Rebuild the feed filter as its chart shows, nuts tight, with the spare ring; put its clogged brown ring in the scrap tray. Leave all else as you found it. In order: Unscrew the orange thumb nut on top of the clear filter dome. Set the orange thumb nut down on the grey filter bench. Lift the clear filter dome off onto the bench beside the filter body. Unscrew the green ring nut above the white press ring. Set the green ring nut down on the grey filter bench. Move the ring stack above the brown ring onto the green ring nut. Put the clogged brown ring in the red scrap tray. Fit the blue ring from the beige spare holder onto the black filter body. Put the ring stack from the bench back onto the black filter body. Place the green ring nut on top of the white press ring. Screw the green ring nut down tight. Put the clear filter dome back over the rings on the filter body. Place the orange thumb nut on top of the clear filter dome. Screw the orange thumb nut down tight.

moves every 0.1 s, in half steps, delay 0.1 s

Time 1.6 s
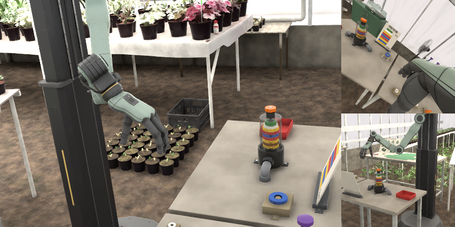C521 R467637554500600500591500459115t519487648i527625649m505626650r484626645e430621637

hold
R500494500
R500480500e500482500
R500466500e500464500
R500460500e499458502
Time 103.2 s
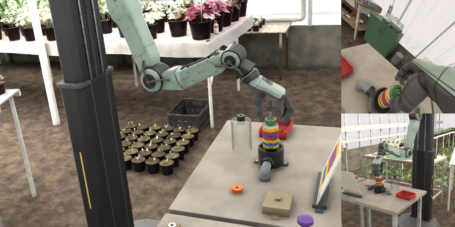C521 R576653616500600500596500474056t519518649i531594650m508593650r487550573e476622663

R552500493500496500500t500489500i500510500m500511500r500499505
R551500478500492500500t500489500i500510500m500511500
R541500477500490500500t499494500i500507500
R529500477499488497500t495500500
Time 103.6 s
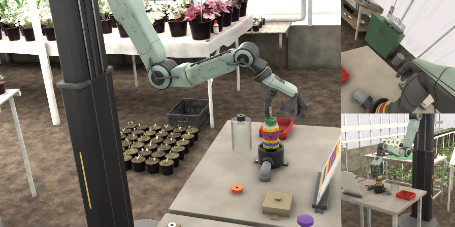C521 R587653616499600500597501476088t524500649i531607650m508607650r487549579e485618660

R517498473499488497500t491503500
R507498467498488499500t488503500
R492500466498486499500
R478502465498486499500t484497499
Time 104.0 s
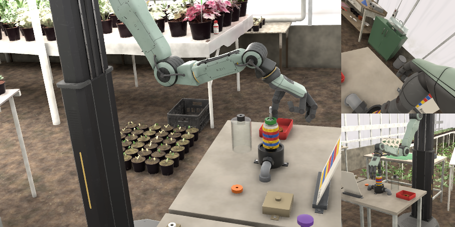C521 R592653613500600500599500483088t532504649i531610650m508611650r487549580e490614656

R466504479500486500500t483490498
R461504496502486501500t488486498
R463502513500486500500t495486498
R471500523500488500500t501491499
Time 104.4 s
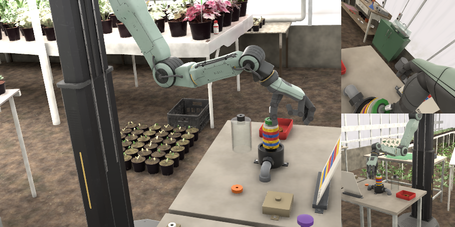C521 R587653608500600500600500492088t511503648i531610650m508611650r487549580e488615653

R483502530500488500500t506497500
R495502534500488500500t509503501
R505502535500490500500t509506501
R514500533502490501500t511508502
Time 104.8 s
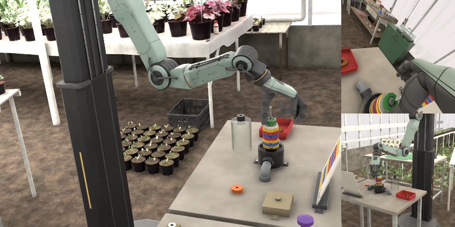C521 R583653614500600499600500502097t511494647i531610650m508611650r487549580e484617656

R528500527502490501500t510511502
R540500518500490500500t506513501
R539500504500490500500t500514501
R531500485501490498500t495512501
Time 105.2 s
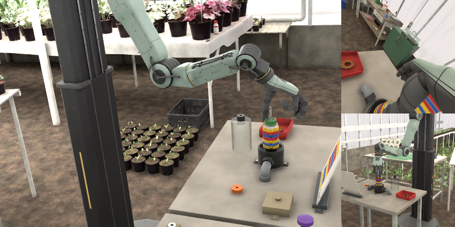C521 R586653620499600500600501509095t527496648i531610650m508611650r487549580e487616657

R517500473501488498500t493507501
R506498469498488499500t491502500
R494500469498488499500t490497500
R483502472500488500500t490492499
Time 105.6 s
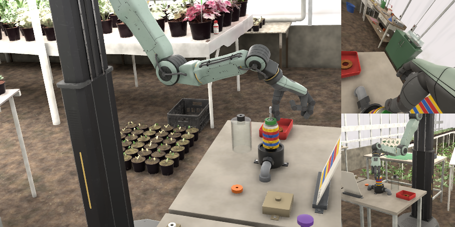C521 R592653617500600500598500517078t525513649i531610650m508611650r487549580e492612652

R471504482502488501500t493488499
R465502492500490500500t497485499
R464502507500490500500t502484499
R468500521500490500500t505487499
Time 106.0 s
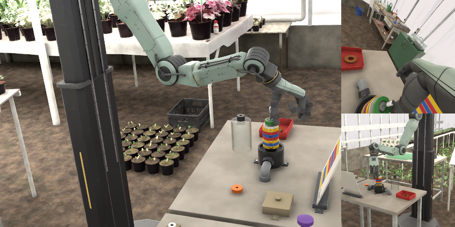C521 R587653613500600500597500526083t512508648i531610650m508611650r487549580e491612650

R475500532502490501500t508491500
R487502536502490501500t509496500
R500502537500490500500t509501501
R514500533500490500500t508505501
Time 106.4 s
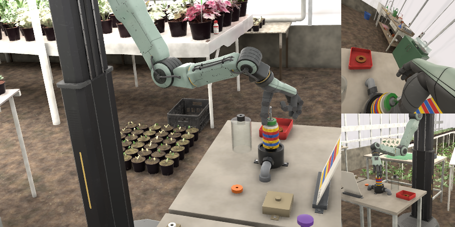C521 R582653618500600500594500534099t515493647i531610650m508611650r487549580e487615652

R524500527500490500500t505508501
R531500518500490500500t501510501
R533500502500490500500t496510501
R531500490500488500500t493509501
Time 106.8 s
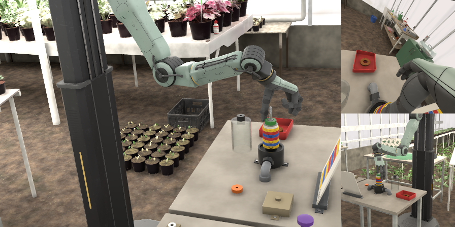C521 R585654624500600500591500541096t529495648i531610650m508611650r487549580e490614653

R522500478501488498500t491506501
R511500467501488498500t489504501
R497502464500486500500t487498500
R485502466500486500500t484491499
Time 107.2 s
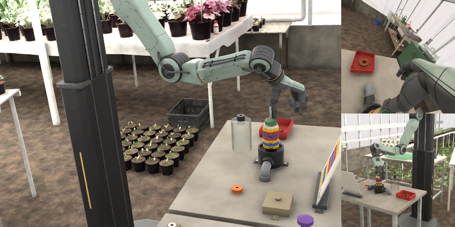C521 R590653622500600500588500548079t530512650i531610650m508611650r487549580e495609650

R471504474500488500500t485485498
R462502486500488500500t491481498
R461502504500488500500t499483498
R464500514500490500500t503489499
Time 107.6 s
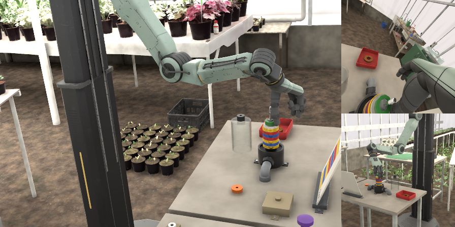C521 R586654617500600500583500556086t509505648i531610650m508611650r487549580e495608646

R465502513t505494500
R467500506t507500501
R477500501t506505501
Rt505507501
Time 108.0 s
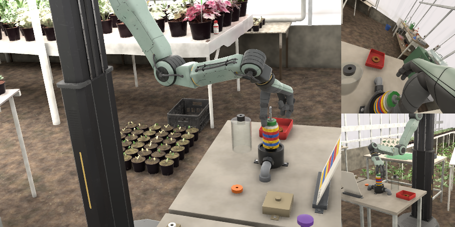C521 R578654619500600500580500560097t515494647i531610650m508611650r487549580e489612649

hold
hold
hold
hold
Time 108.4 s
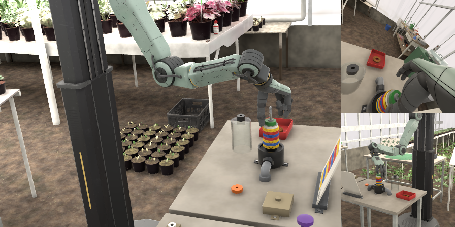C521 R577654619500600500580500560091t519501648i531610650m508611650r487549580e489612649

R512500516
R525500530
R525500533
R524500527t499505501
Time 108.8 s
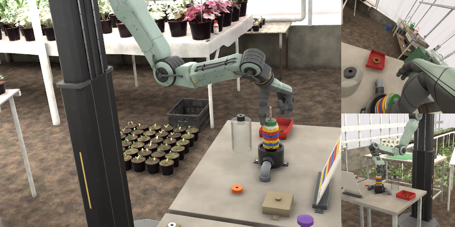C521 R579654622500600500580500559095t520497648i531610650m508611650r487549580e490612650

R528500520t496509501
R531500510t494510501
R531500497t491511501
R532500488t489508500
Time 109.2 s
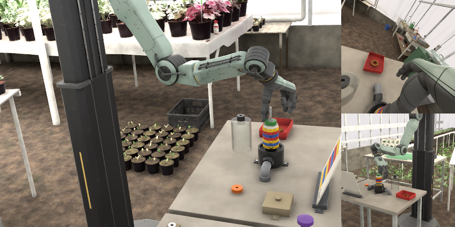C521 R583654627499600500581501559092t527499649i531610650m508611650r487549580e492612652

R536500488t486505500
R539502492t484500499
R525500496t490496499
Rt501495500
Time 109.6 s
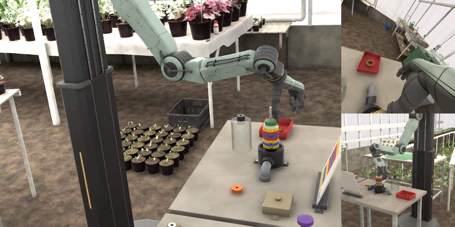C521 R591654626499600500581501559084t516508649i531610650m508611650r487549580e498608649

Rt506495500
hold
R502500497t503500500i500498500m500498500
R512502475t501505500i500495500m500495500
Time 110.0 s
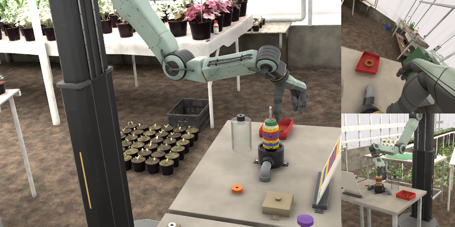C521 R591654626500600500580500560089t518502649i531610650m508611650r487549580e498607649

R516500452t501508500i500491500m500491500
R495500444t500510500i500490500m500490500
R469500448t500511500i500489500m500489500
R449498464t500511500i500489500m500489500
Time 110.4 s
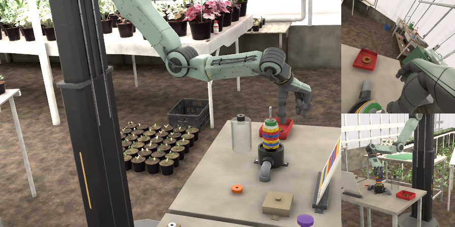C521 R593654618500600500580500560073t519510649i531601650m508602650r487549580e501603644

R436498483t500510500i500489500m500489500
R427500500t500509500i500490500m500490500
R426502509t500509500i500490500m500490500
R453504510t501500500i499500500m501500500
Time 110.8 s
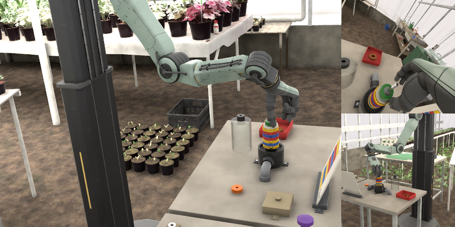C521 R579654612500600500580500559046t518522649i531587650m508588650r487549580e492609644

R484506505t502511498i499494499m500494498r500500498
Rt502521495i499488497m500489496r500500496
Rt503529492i499483496m499484495
Rr500500496
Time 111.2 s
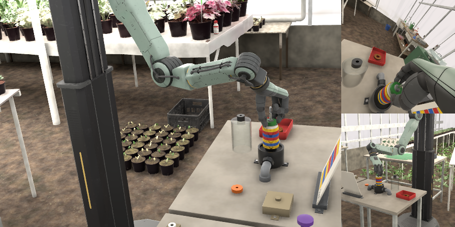C521 R573654614500600500580500560033t520531648i531582650m508583649r487549578e488612647

R500502500500506500500t502527492i498486496m499485495r500500497
R500502500500534500500r500500497
R500502500499564502500r500501497
R501502498499576502500t505527492r500501497
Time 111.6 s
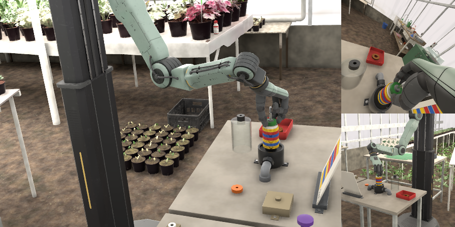C521 R573654614500600500586500551031t518531648i531580649m508583649r487549573e485614649

R501502498500576500500
R501502498498574499500t507527492m500484495r500501497
R501502498497572501500
R501502498499570502500
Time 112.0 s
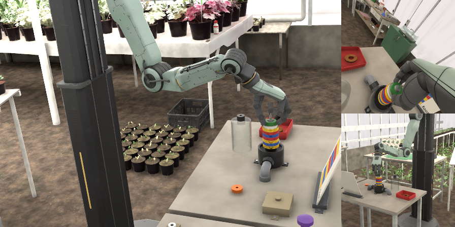C521 R573654614500600501600500497031t517531648i531579649m508583650r487550570e477621659

R501502498500568500500t507527492m499484494r499501499
R499502497499566502500
R499502497499566502500t510525493i497489497
R499502497499566502500
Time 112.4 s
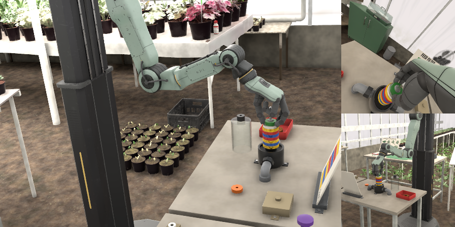C521 R573654614500600501586500448031t515531648i532579649m508583650r486551568e474623666

R499502497499566502500t511525493m499486495
R499500497499548502500
R499500497t510524493
R499500497500506500500t511524493
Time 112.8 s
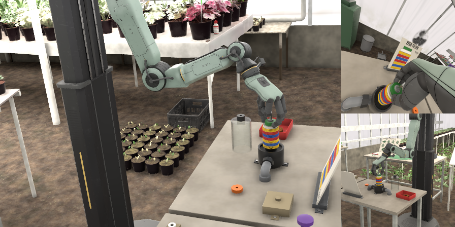C521 R573654614500600500556499417031t516531648i531579649m508582650r486551568e477622669

Ri497490497
hold
Rt511521494m500488495
R499500497502500501500t505510498i499496499m500494498
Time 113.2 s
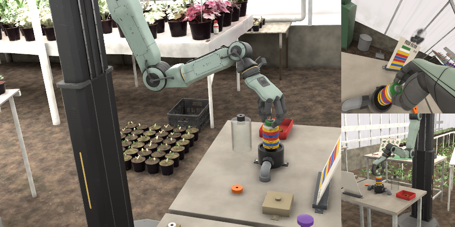C521 R573654614501600499554499416031t516531648i531579649m508582650r486551568e477622669

Rt499500500i501500500m500501500
Rt499500500
Rt500499500i500501500
R501502498500502500500i499501500m500502500
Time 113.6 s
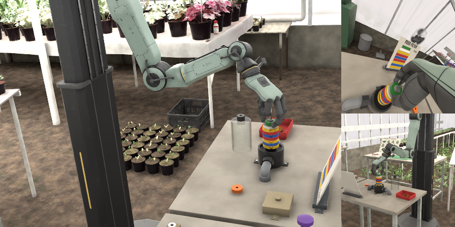C521 R573654614500600500555500416034t516529648i532580650m508582650r486551568e477622669

Rt500499500i499502500m500503500
R500500500t501496500i499507500m500506500r500499502
Rt503491500i499510500m500508500r500498506
R500490500t503488500i500512500m500509500r501499506
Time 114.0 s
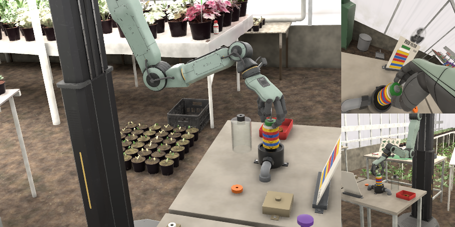C521 R573654614500600500554500416040t516526648i531584650m508586650r486551568e477622669

R500474500i500510500m500509500r501499507
R500454500r500499506
R499436502r500499505
R496428507
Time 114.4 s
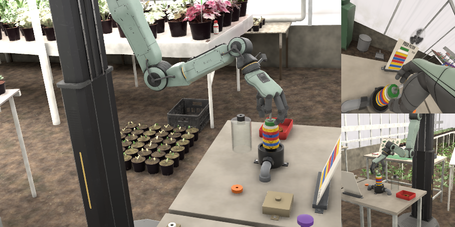C521 R573649614501600500554500416063t519515648i531597650m508597650r487549577e479622668

R490426517502498501500t501500501
R480446532501494503500
R471470548499492502500
R461502561500492500500
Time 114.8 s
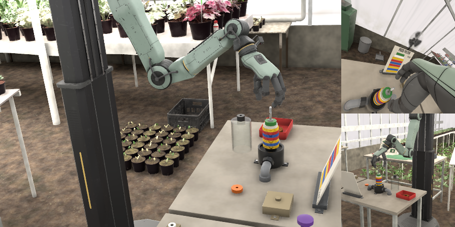C521 R571634617500600500555500417064t519514649i531597650m508598650r487548579e481621668

R455530569502492501500
R453552572502492501500
R456560570500490500500
R459562562502490501500
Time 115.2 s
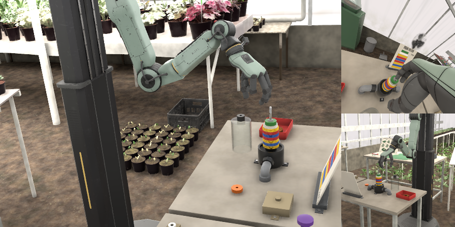C521 R562639632500600500560500420064t520515649i531597650m508598650r487548579e468625675

R461560556502492501500
R470548545500494500500
R480532532
R490518517502498501500
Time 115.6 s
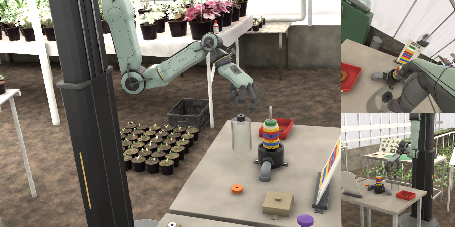C521 R553652644500600499565499424064t520515649i531597650m508598650r487548579e452628681

hold
hold
hold
R500514500i500499501m500499500
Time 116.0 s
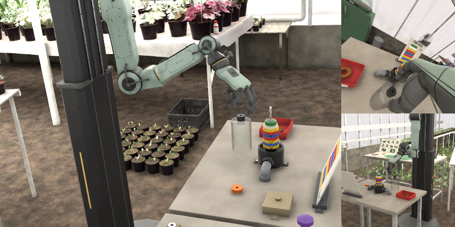C521 R552654647500600500566500425064t520515649i531597650m508598650r487548579e450628682

R500528500t500504500i500496501m500496500
R500534500t500507500i500492500m500492500
R500532500t500510500i500490500m500490500
R500518500t500511500i500490500m500489500
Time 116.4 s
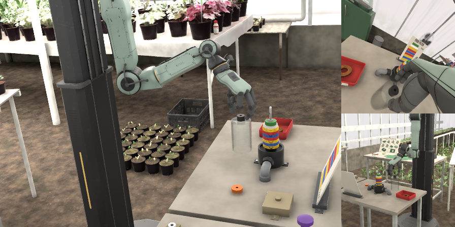C521 R552659647499600500566500425057t520518649i531593650m508594650r487548579e449628682

Rt500511500i500490500m500489500
Rt500510500i500489500m500489500
Rt500510500i500493500m500494500
R500500500t500505499i500494499m500494499
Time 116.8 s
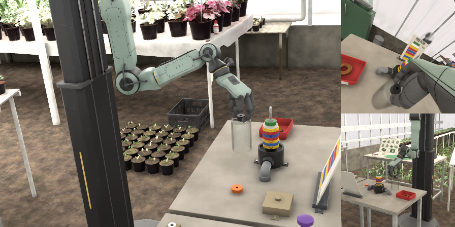C521 R552661647500600500566500425030t520531649i531580650m508580650r487548579e448628682

Rt500505498m500498499
Rt501515495i498491497m500493497r500500497
R500496500t503525491i498487496m500489495r500500496
R500482500t503527490i498486495m499488494
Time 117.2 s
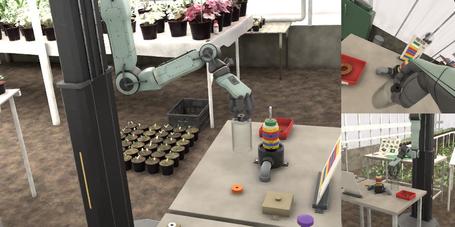C521 R552661647500600500566500425022t520535648i531576650m508576650r487549579e448628682

R504462497t503528491i498484495m499486495r500500497
R509434489500498500500t503527491r500500497
R515412477500496500500m500487495r500500497
R521402466500494500500t503526491i497485495m500488495r500501497
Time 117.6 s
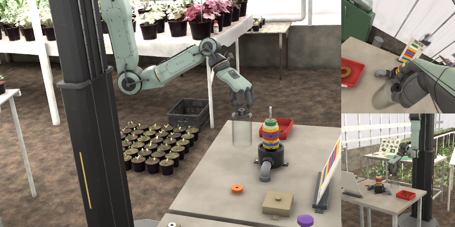C521 R553653646500600500566500425020t520537648i531576650m508575650r487549574e451628681

R524400461500494500500t502523492i497486495m500489495r500501497
R527398460500494500500t502521493i498487496m499490496r500501497
R528398458500494500500t502520494i498488496m499491496r500501497
R526398457499494502500
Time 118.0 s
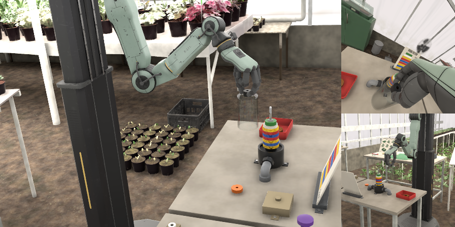C521 R558631638501600500570500428020t520536648i531576650m508575650r487550570e467626676

R526400457499494502500t502519494r500501498
R530404455500492500500r500501499
R533412450500492500500t502520494
R538438441500492500500
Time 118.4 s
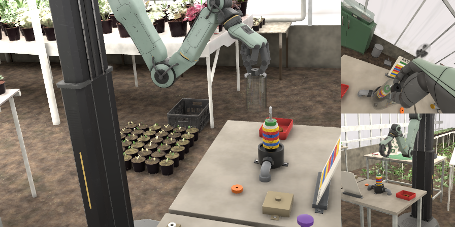C521 R564609628500600500573500432020t520536648i531576650m508574649r487551567e487618666

R539470439500490500500t502522493i498487496m500491496
R530500450500492500500
R520516468
R510514487499498497500
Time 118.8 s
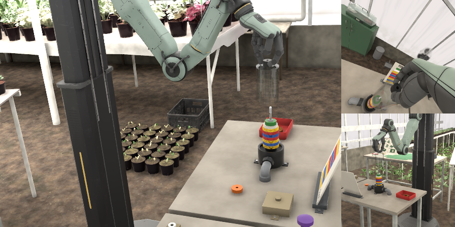C521 R572601616499600500578501437020t520536648i531576650m508574649r487551567e497610656

R503506499
R499502502
hold
R500502500
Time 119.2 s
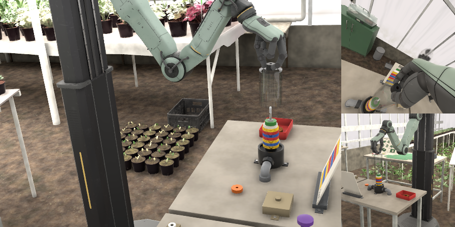C521 R573603614500600500578500438020t520536648i531576650m508574649r487551567e496611655

R497514501
R496532503499500497500
R498558503
R499580502
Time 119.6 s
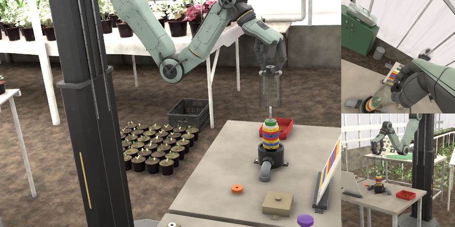C521 R573607614501600500578499438020t520536648i531576650m508574649r487551567e494612657

R499592502
R500594500
R500584500
R497568501
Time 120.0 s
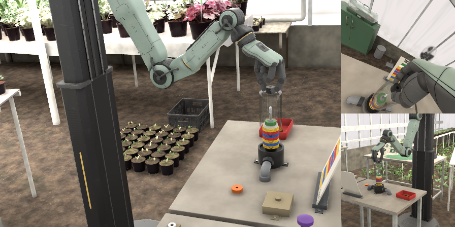C521 R573626614501600500578499438020t520536648i531576650m508574649r487551567e484619662

R497552501
R500542500
R500538500
R500536500
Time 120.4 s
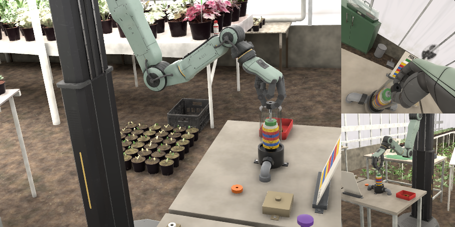C521 R573639614501600500578499438020t520536648i531576650m508574649r487551567e478621665

R500530500
R499522502
R500510500
hold
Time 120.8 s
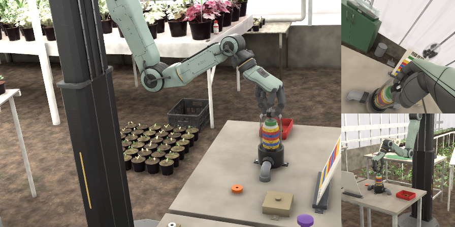C521 R573646614502600500578499438020t520536648i531576650m508574649r487551567e475622667

hold
R500500500500498500500t501516495i499490497m500493497
Rt500505499i500497499m500498499
Rt500499500i500501500m500501500
